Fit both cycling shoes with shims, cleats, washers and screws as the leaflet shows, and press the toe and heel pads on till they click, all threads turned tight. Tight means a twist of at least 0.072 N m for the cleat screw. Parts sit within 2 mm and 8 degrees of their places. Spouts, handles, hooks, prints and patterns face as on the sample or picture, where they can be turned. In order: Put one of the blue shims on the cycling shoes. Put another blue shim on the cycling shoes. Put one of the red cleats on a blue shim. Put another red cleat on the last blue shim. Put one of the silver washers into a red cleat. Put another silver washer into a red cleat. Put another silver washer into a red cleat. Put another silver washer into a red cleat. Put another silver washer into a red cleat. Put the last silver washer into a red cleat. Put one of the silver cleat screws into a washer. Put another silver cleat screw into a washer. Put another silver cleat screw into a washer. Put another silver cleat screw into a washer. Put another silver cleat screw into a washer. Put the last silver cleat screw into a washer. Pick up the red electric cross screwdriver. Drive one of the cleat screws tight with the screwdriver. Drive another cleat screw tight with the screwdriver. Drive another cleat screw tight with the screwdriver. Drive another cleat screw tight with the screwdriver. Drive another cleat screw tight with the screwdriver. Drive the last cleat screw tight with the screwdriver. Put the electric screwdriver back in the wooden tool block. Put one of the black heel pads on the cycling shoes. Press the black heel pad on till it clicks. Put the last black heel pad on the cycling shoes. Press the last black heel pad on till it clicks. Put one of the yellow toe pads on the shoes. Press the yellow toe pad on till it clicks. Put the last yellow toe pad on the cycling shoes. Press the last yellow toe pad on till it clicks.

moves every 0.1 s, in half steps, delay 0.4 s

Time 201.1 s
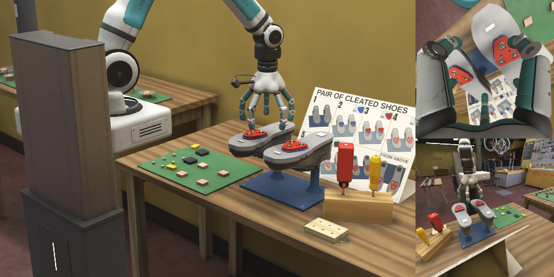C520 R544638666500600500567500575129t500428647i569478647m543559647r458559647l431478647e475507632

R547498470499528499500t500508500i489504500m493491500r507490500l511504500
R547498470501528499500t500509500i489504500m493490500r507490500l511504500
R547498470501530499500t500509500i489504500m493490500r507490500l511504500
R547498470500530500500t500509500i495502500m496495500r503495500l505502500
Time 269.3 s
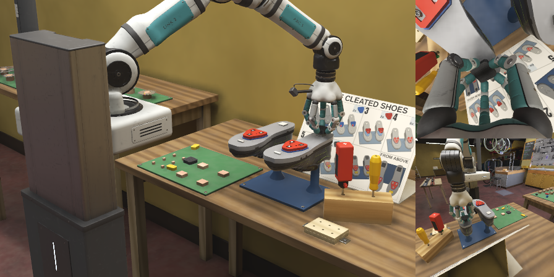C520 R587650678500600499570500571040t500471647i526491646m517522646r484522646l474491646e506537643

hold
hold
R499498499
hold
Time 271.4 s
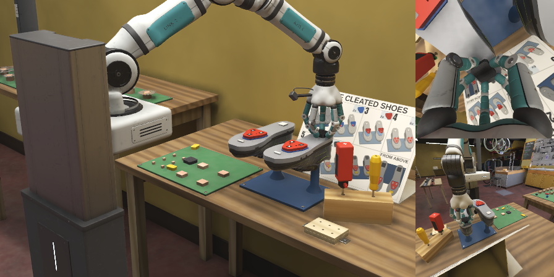C520 R587652678500600500570500571044t500469647i528490646m518524646r483524646l472491646e506537643

R499490499m500501500
R499482499t500502500i499501500m499499500r501499500l501501500
R496480496t500505500i496502500m496496500r503496500l505502500
R494484494t500508500i492503500m495493500r505493500l508503500
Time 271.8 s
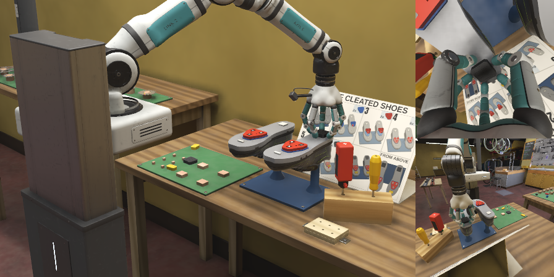C520 R587652678500600500570500571055t500463646i534489646m521528646r479528646l467489646e506537643

Rt500510500i490503500m493491500r507491500l510503500
Rt500501500i497501500m499498500r502498500l502501500
R499498499t500505498i494502498m496495498r504495498l506502498
Rt500502500i499500500m499499500r501499500l501500500
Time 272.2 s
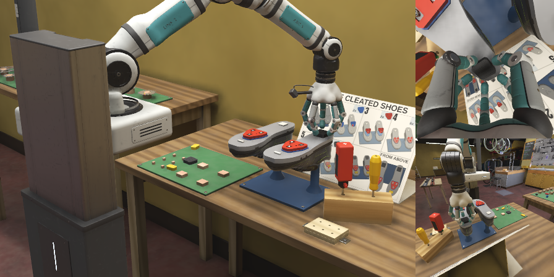C520 R587649677500600500570500571052t500466647i533489646m520527646r480527646l467489646e505535643

Rt500505500i496501500m498497500r502497500l504501500
Rt500503501m498498501r502498501
Rt500505500i496501500m498497500r502497500l504501500
Rt500505500i496501500m497496500r503496500l504501500
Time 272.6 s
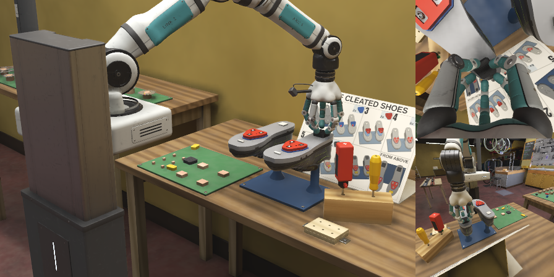C520 R586649677500600500570500571035t500474646i524492646m515520646r485520646l476492646e505535642

Ri496502500l504501500
Rt500501500i500501500m500499500r500499500l500501500
Rt500504499i495502498m497495498r503496498l505502498
Rt500501500i499500500m499499500r501499500l501500500
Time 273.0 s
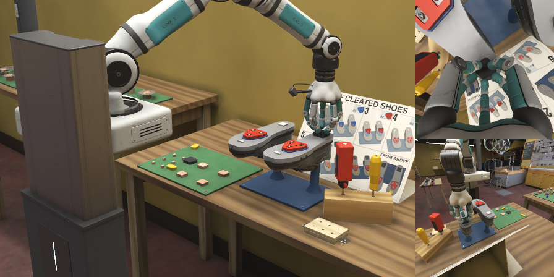C520 R586649677500600500570500571027t500479647i521493646m513518647r487518646l479493646e505535642

Rt500501499i498500499m498498499r501498499l502500499
R499504499t500504498i494502498m496495497r504495497l506502498
R499512499t500499501i500500501m501501501r500501501l500500501
R499518499t500498501
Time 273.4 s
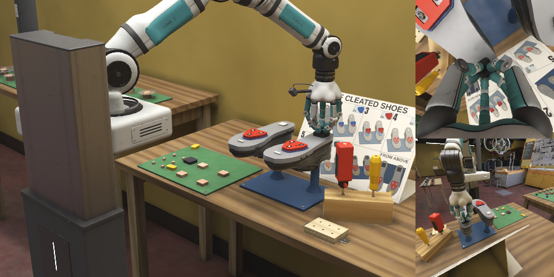C520 R586649677500600500570500571018t500483646i517495645m510514646r490514646l483495645e505535642

R497522500r498503502
R497530500501500501500t500496502i503499502
R499536499t500496502i504499502m503504502r497503502l497499502
Rt500495503i504499503m503505503r497504503
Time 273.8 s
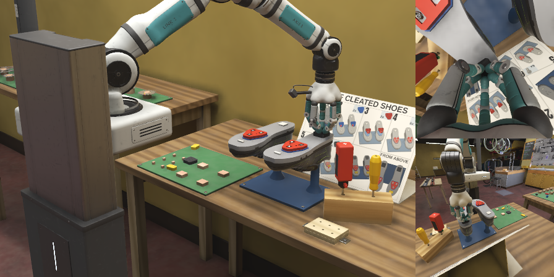C520 R586649677500600500570500571014t500485645i515495645m509512645r491512645l485495645e505535642

R499536499i505499503l496499503
Rt500494503m504506503r496505503l495499503
Rt500494503i506499503
R499532499t500490504i509498504m506509504r494508504l492499504
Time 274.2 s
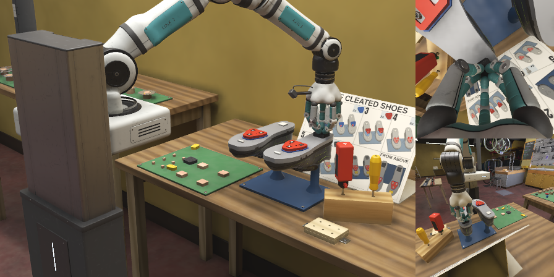C520 R586650677500600500570500571014t500485645i515495645m509512645r491512645l485495645e506536643

R499514499t500485504i514497504m508513504r491513504l487497504
R497496500t500480504i519495503m511517503r488517503l482496503
R496486499t500477503i522494502m513519502r486520502l478494502
R490476501t500488499i520494500m513518499r486519499l479494500
R466470511501498499500i509497499m506507499r495508499l491497499
R439472527501494499500t500501498i501499499m501500499r500500499l499499499
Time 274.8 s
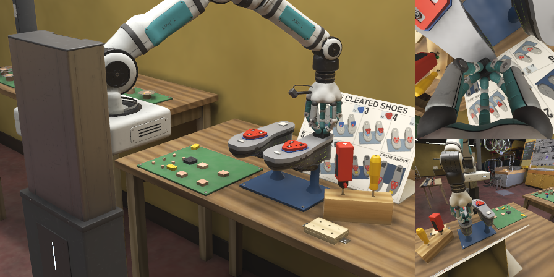C520 R587649677500600500570500571028t500477647i520494647m513518647r488517647l481494647e506536643

R420482541500482500500i497500499m498496500r503496500
R408490550499472501500
R405496550500466500500
R408498547500464500500
